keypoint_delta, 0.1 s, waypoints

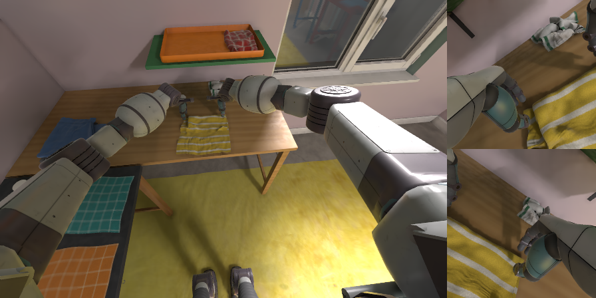R -8 698 782, -1 100 -2, -11 2 99, 31, tips 21 32 153, 30 84 155, 6 84 155. L -238 701 759, 0 100 -1, 10 -1 -99, 32, tips 21 -31 154, 30 -84 155, 6 -84 154. Base. Head -6 54. Camera 749, 0 81 58, 100 0 0

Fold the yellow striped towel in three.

R500509502500500496499500505t500501500i500500500m500499500 L501509500500500506501499497t500500500i500500499m500500500 B501500500 E500500
